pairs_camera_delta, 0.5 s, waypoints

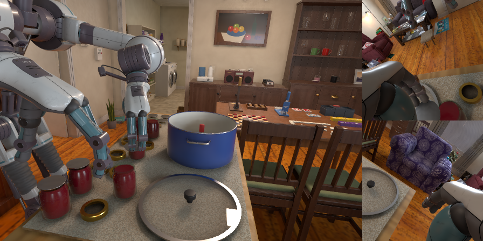R -198 62 355, -4 95 32, 99 9 -13, 119, tips 21 -14 152, 34 130 154, 9 130 155. L -136 59 629, -6 94 34, -35 -33 88, 39, tips 21 -28 153, 33 -86 155, 9 -90 155. Base. Camera 442, 4 -95 -32

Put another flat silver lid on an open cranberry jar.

R: position x=+0 y=-1 z=+0 rotation rx=+0.0 ry=+0.0 rz=-0.2 thumb thumb_x=+0 thumb_y=+0 thumb_z=+0 index index_x=+0 index_y=+0 index_z=+0 middle middle_x=-1 middle_y=+0 middle_z=+0 | L: position x=+3 y=+1 z=-8 rotation rx=-0.8 ry=+0.6 rz=-0.4 grip=-15 thumb thumb_x=+1 thumb_y=-12 thumb_z=-2 index index_x=-1 index_y=+4 index_z=-1 middle middle_x=+0 middle_y=+7 middle_z=-2 | base forward=+0 left=+0 turn_left=+0.0
